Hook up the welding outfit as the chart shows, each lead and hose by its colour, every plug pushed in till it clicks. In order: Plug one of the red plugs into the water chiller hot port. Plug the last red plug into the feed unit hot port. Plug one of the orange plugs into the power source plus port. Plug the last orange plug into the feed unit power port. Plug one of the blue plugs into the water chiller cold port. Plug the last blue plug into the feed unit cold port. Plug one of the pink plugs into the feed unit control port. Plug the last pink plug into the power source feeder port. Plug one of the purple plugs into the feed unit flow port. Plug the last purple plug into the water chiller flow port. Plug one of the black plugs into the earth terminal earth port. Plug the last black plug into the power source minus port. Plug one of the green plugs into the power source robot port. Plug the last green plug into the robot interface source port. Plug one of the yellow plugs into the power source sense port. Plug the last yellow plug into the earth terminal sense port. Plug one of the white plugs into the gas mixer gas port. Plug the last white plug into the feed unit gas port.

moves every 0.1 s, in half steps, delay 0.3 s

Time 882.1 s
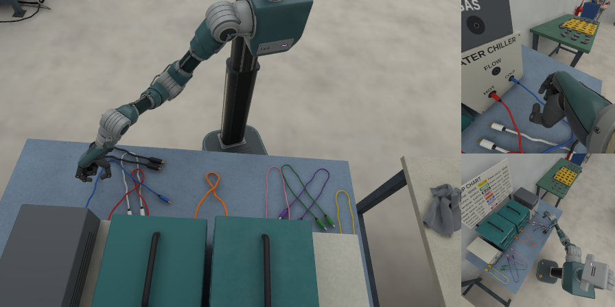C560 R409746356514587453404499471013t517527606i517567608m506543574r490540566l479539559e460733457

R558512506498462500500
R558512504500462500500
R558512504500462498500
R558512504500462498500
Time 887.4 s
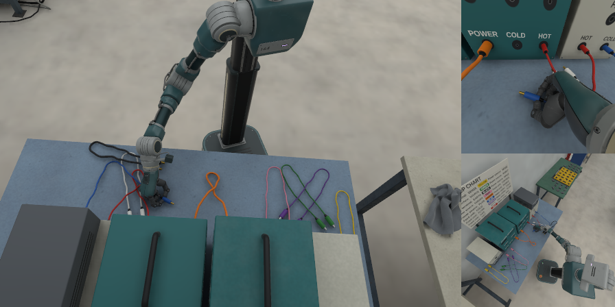C560 R458781353544587477453500411002t518533606i519557609m506543568r490540561l479539555e468738466

hold
hold
R502500500m500501498r499501499l500501499
hold
hold
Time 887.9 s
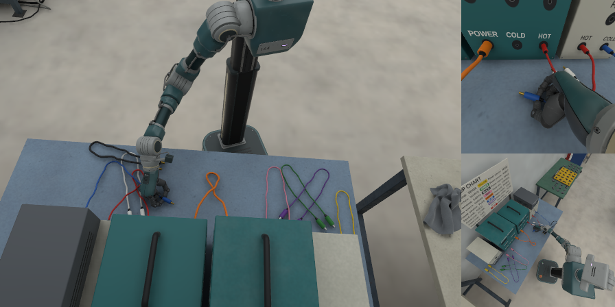C560 R458781353544587477453500411002t518533606i520557609m506543564r490541557l479540552e468738466

Rm500501500r500502499l500501499
R502498500
R502488500
R502474502
R500454502
R502438502
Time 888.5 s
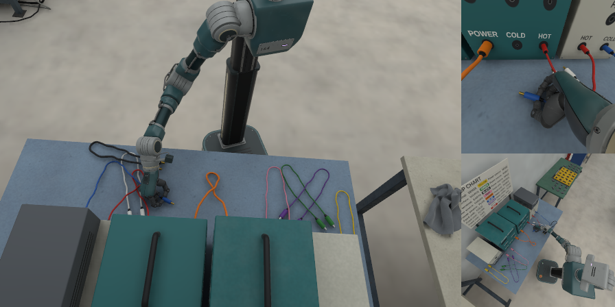C560 R458781353544587477453500411003t518533606i520557609m506545563r490543556l478542551e468738466

R504418502500504500500
R504404502500510500500
R506398500500520500500t501510495i501489493
R506398500500528500500t501512494i501487492
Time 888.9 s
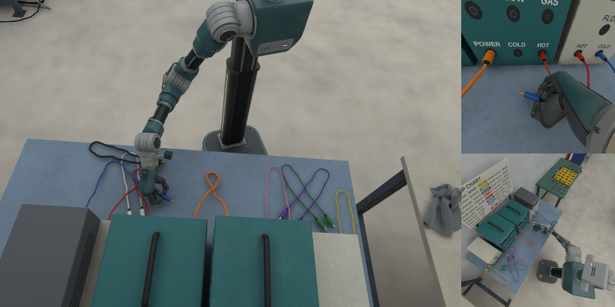C560 R458771353544587476453500412003t518533606i520557609m506545563r490543556l478542551e465737467

R510408502500532500500t502514493i503485491
R512420504502536500500t502516492i502484490
R514436508502536500500t503518490i501482488
R516448510502536500500t503519488i504481487
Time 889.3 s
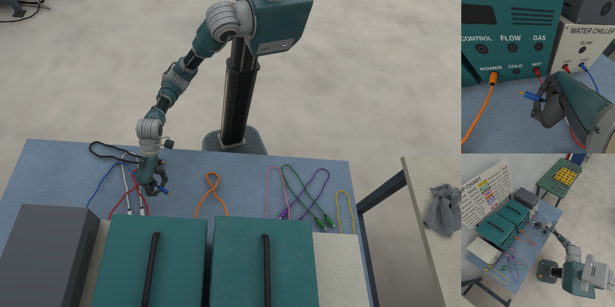C560 R458750353539587469439499421003t517534606i522557609m506545563r490543556l478542551e466737464

R516456512500538500500
R516458512500538500500
R516470506502538500500t504519489
R516488498502536500500
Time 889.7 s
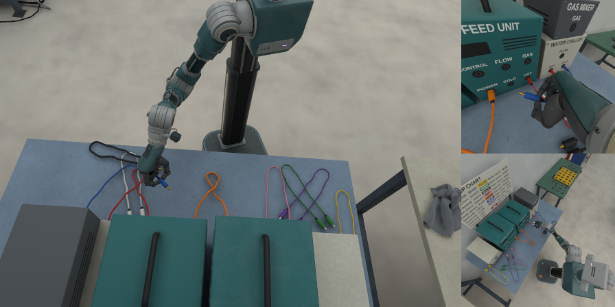C560 R461737354530587460420500440002t516534606i519557608m506545563r490543556l478542551e471740458

R518514484502536500500
R518534474502538500500t503517490i503482489e538510466
R518550470502538500500t503514492i503485491e540508468
R518556468502534502500t503510495i502489494m500500499r500500499l500501500
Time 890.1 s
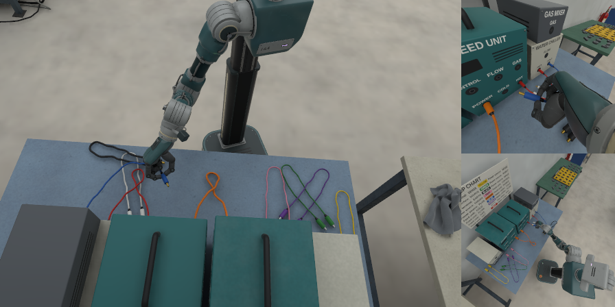C560 R463732354518587454407500464002t517534606i519557608m506545563r490543556l478542551e478742450

R518568470502530502500t503509496i502490495
R516576470500526500500t502510495i501489494
R514584472500520500500t502512493i500487492
R510582474500514500500t502514492i502485490m500500501e524502492
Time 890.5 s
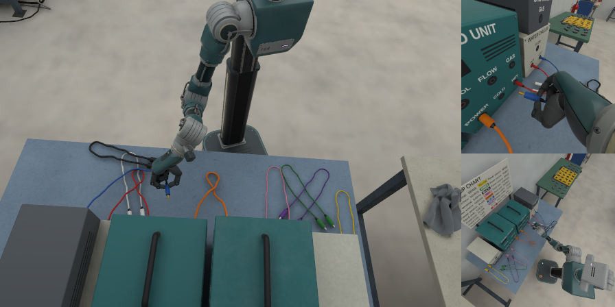C560 R466742348507588452401500486002t517534606i519557609m506545563r490543556l478542551e485743445

R508568470500508500500t503516491i504484489r500500501l501499500e512498484
R504548466500506500500t503518490i502482488
R502532462t504519489i503481487
R500522460
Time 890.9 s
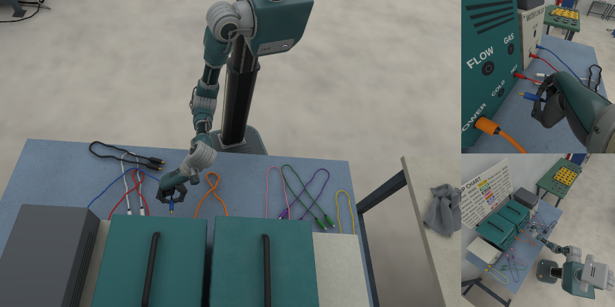C560 R468761340499588452400500502002t517534606i520557609m506545562r490543555l478542550e494745442

R498514464t504519488
R498510472
R500504486t503518490i503483489
Rt502513493i502486492m500500499r499501499l500501500
